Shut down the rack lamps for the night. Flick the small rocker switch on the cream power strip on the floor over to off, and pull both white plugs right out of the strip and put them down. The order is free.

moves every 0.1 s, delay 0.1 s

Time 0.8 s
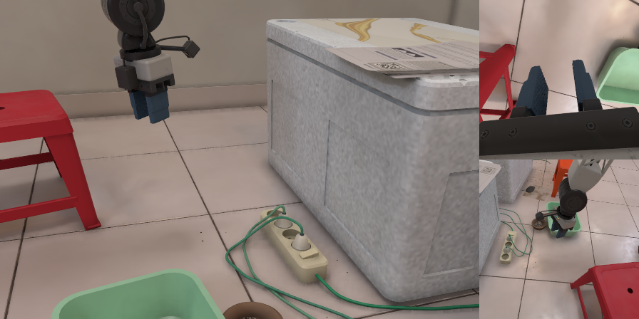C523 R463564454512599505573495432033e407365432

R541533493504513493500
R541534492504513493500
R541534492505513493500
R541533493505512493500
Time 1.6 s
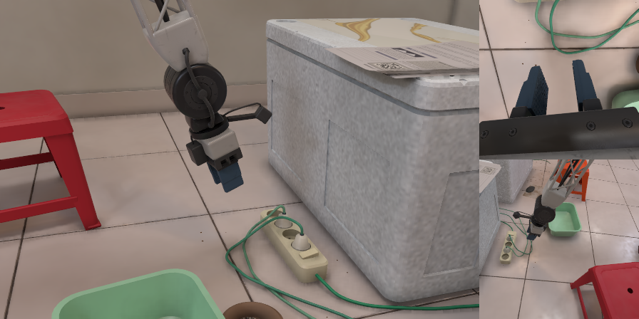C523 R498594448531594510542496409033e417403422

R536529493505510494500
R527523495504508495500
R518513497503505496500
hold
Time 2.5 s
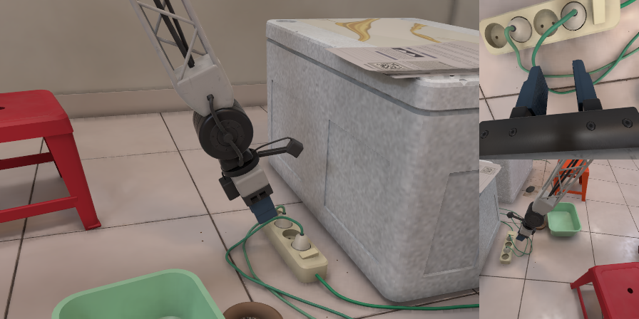C523 R513606445541591512528500404033e418424417

R511500500502501491500e492510496
R516501500504501487500e491515495
R520501500505500483500
R526500500505500481500
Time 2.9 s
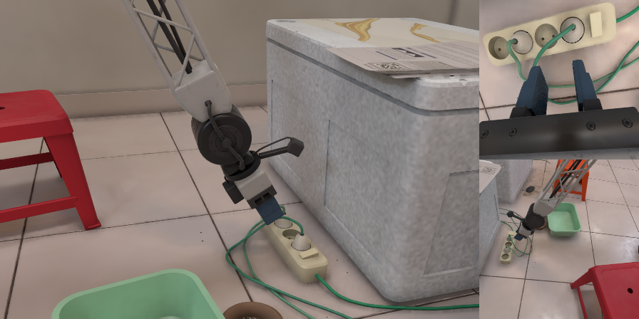C523 R517606445550585514527500404033e416428416

R530501499505501481500
R533506498505501483500
R532514498504500487500
R524520499502499491500
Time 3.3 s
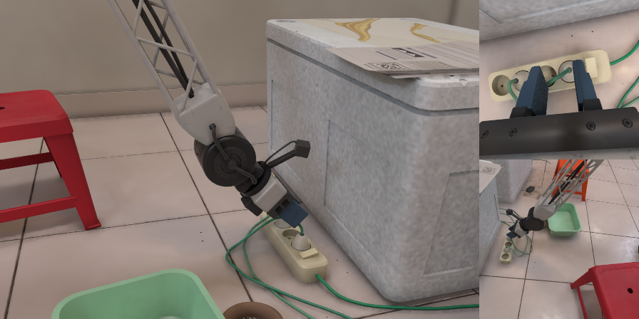C523 R531608445572566520527500404033e413446412

R512525499501500495500
R503526499
R498524499
R494524501500500501465
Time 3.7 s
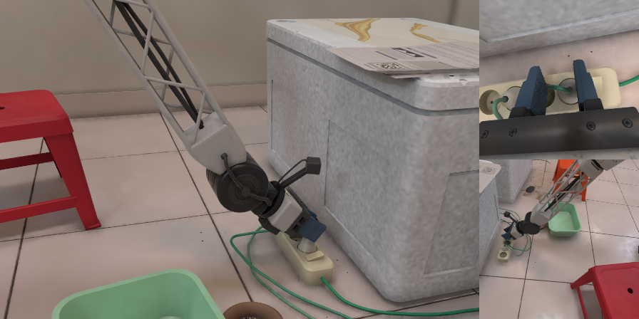C523 R538613444577561521527500404035e411456411

R494517501
hold
hold
R496510501500500502500
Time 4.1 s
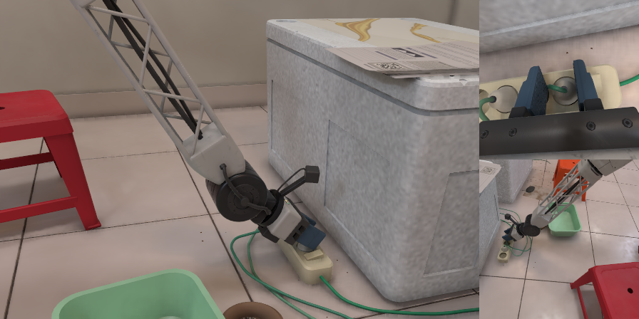C523 R537617444577560521527500404034e410460410

hold
hold
hold
hold
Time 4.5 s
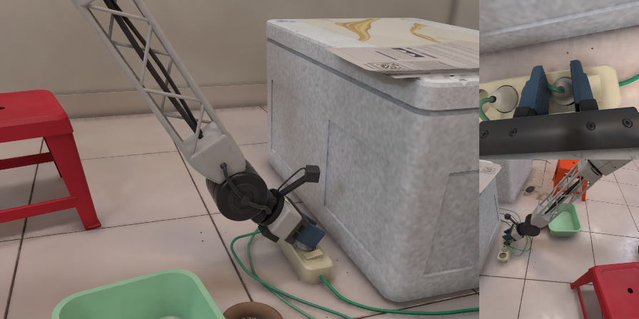C523 R537617444577561521527499404028e410460411

hold
hold
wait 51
R497502498505500503500
R498495495510500504500
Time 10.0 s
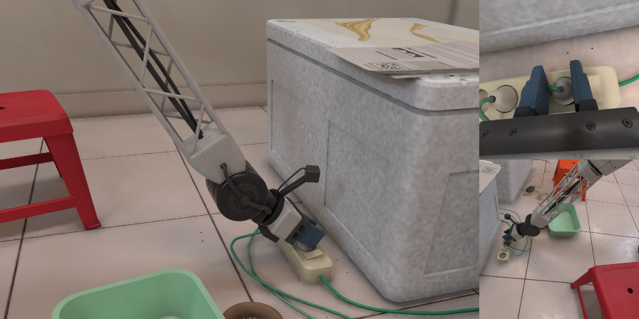C523 R537617444576561522527500404028e410459410

R501494492513501504500
R503495492513500504500
R500498498504500502500
R498499505493500498500
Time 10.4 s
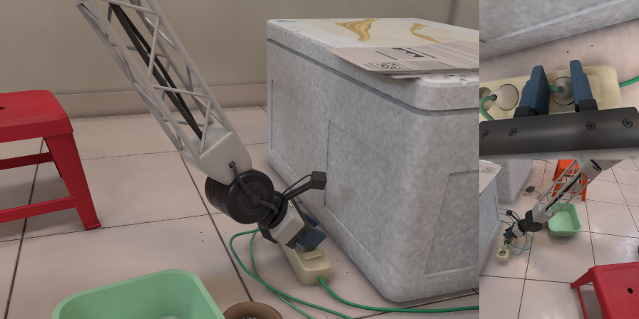C523 R537615442573561531527517405028e413457406

R498498509487500496500e488503513
R498498510484500496500
R497499510484500496500
R497500509485501496500
